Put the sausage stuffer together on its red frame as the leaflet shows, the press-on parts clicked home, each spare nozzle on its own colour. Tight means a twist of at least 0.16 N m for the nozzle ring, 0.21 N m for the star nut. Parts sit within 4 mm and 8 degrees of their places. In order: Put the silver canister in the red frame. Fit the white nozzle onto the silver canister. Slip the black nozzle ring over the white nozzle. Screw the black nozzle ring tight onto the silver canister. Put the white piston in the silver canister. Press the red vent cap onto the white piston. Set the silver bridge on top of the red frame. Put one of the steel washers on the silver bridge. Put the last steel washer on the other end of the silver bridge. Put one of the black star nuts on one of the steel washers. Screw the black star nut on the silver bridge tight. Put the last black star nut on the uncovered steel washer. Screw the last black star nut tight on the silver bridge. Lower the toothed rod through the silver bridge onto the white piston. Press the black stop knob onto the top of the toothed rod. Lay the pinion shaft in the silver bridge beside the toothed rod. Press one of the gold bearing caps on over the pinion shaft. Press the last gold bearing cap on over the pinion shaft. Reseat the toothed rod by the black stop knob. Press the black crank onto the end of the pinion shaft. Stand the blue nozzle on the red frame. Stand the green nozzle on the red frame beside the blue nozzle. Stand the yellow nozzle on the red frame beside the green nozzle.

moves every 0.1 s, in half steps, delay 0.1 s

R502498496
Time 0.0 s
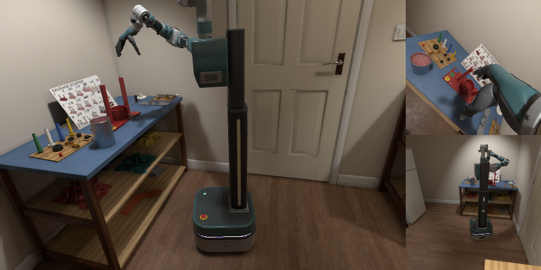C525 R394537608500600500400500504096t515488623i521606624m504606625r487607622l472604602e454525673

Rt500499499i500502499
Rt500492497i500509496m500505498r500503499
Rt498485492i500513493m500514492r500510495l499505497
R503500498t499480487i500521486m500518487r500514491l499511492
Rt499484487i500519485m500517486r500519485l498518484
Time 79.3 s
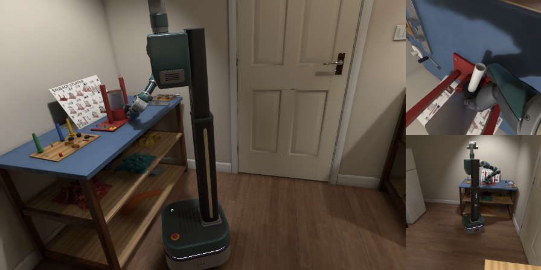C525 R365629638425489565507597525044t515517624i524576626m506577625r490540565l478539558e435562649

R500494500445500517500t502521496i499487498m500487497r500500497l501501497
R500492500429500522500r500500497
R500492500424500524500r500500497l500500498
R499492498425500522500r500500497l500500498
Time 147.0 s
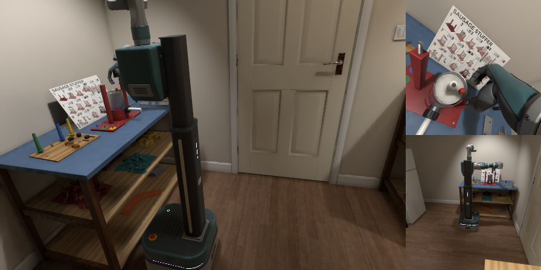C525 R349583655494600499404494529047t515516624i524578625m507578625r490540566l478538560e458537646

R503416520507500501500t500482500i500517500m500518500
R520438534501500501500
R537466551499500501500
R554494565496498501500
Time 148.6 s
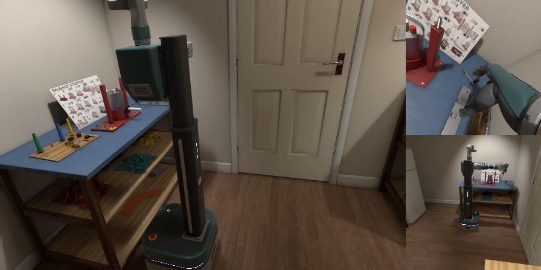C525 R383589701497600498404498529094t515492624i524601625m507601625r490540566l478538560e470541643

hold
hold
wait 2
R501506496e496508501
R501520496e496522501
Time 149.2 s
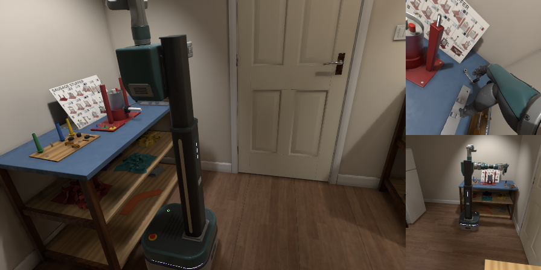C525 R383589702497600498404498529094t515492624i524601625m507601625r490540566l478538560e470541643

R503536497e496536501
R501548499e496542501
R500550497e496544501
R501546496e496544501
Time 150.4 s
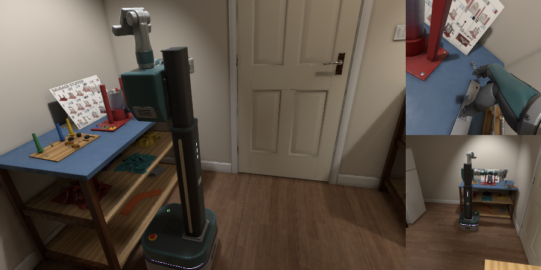C525 R383614702497600498404498529094t515492624i524601625m507601625r490540566l478538560e470566643

hold
hold
R500500497
R503504500
R511518511503500500500
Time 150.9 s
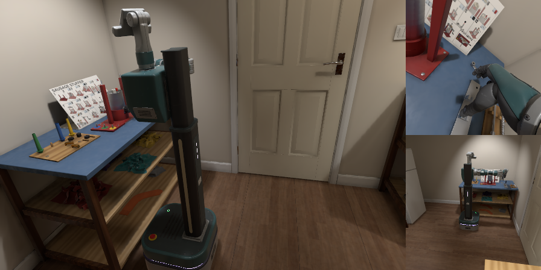C525 R383614702497600498404498529094t515492624i524601625m507601625r490540566l478538560e470566643

R521536527
R531554539503498500500
R536562546
R533552541503500500500
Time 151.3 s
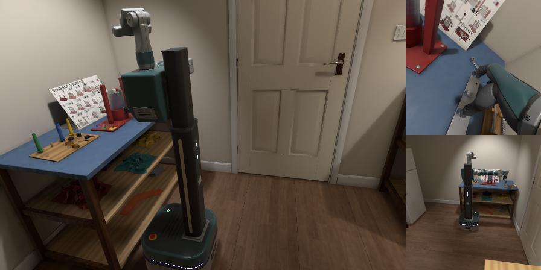C525 R387622707498600499404498528094t515492624i524601625m507601625r490540566l478538560e468566644

R523536528
R511516511501500499500
hold
R501498496
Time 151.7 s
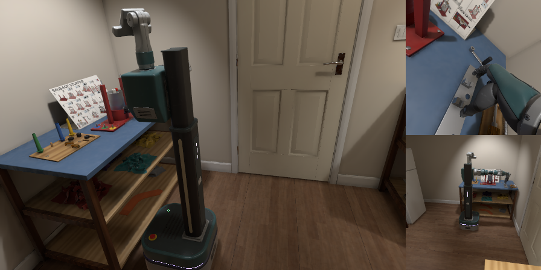C525 R391631715498600500404498528094t515492624i524601625m507601625r490540566l478538560e464566645

hold
hold
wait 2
R501496493
hold
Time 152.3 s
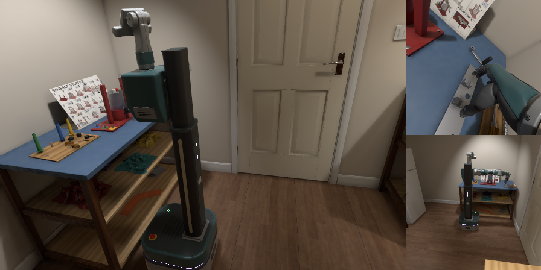C525 R391631715498600500404498528094t515492624i524601625m507601625r490540566l478538560e464566645

hold
hold
R501512496
R503526494
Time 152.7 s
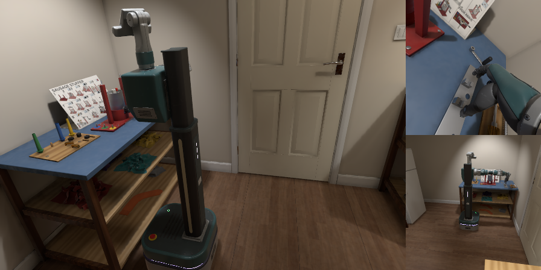C525 R391631714498600500404498528094t515492624i524601625m507601625r490540566l478538560e464566645

R503536494
R503538494
R501534496
R501524496
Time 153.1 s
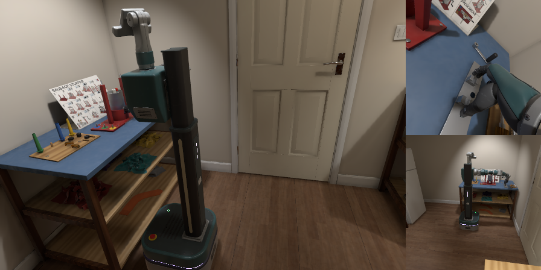C525 R391639714498600500404498528094t515492624i524601625m507601625r490540566l478538560e462566646

R501510496
R501500496
hold
Rt500503500i500496500m500497500
Rt500505500i500494500m500495500
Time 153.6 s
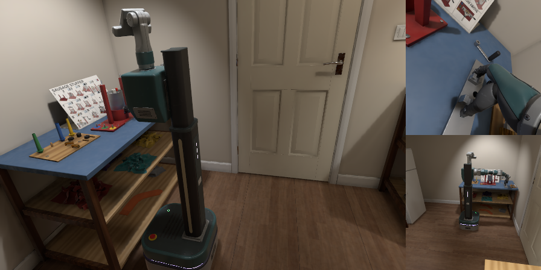C525 R391642714498600500404498528094t515492624i524601625m507601625r490540566l478538560e461566646

Rt500505500i500494500m500495500
Rt500505500i500495500m500495500
Rt500505500i500494500m500495500
Rt500505500i500494500m500495500
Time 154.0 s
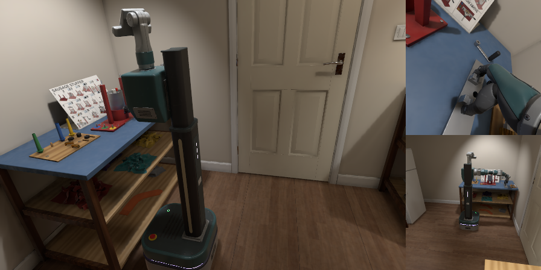C525 R391642714498600500404498528080t515499624i524593625m506595625r490540566l478538560e460566646

Rt500502500i500499500m500495500
Ri500498500m500499500
Rt500518501i499490501m500492500r500500499l501501498
Rt502535497i499481500m500484498r500500497
Rt503547493i498475499m499478497l501501497
Rr500500497
Rt503545492i498474498m499478496r500500497l501500497
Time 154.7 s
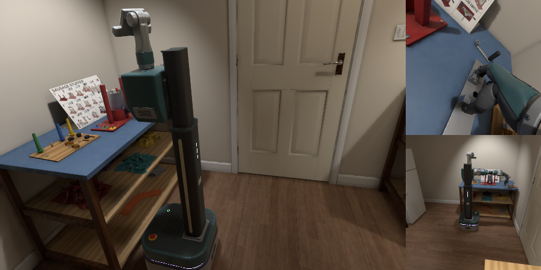C525 R391642714498600500404498528074t515503625i524591625m507592625r490540564l479539558e461566646

Rr500500497
Rr500500497l500500498
R501494496r500500497l500500498
R501478496
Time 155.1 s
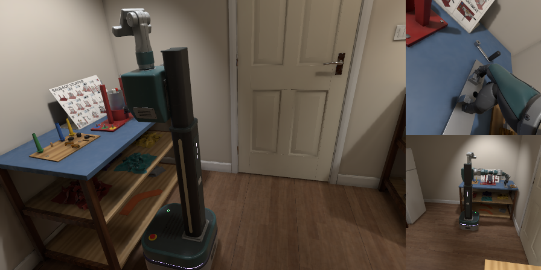C525 R391642714498600500404498528074t515503625i523591625m506591625r490540560l479540555e460566646

R501462496r500501498l500501498
R500464494
R501478493
Rt502545492r500501499l500501499
